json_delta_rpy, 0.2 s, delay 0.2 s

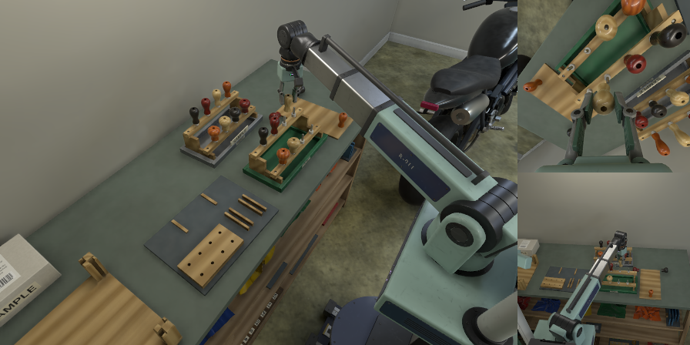R 682 -237 1083, 0 0 -100, 63 77 -1, 34. Base. Camera 210 593 1732, 40 -55 -74, -81 -58 -1

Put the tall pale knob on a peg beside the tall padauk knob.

{"arm": {"position": {"x": 0.0, "y": 0.0, "z": -0.6}, "grip": 0.00}}
